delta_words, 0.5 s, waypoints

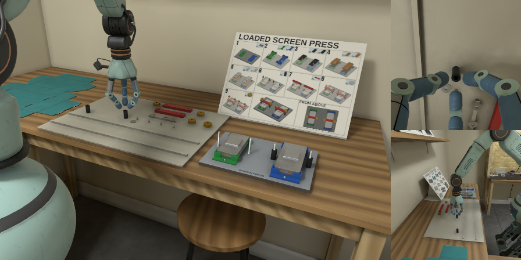R -220 365 968, 0 100 0, 77 0 64, 21, tips 0 -19 146, 16 10 147, -16 9 146. Base. Camera 424, 1 42 91, 100 -3 0

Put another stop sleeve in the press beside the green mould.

R right 1 down 23 tipaway 0 open 1t500500500i501500500m500500500 B500500500
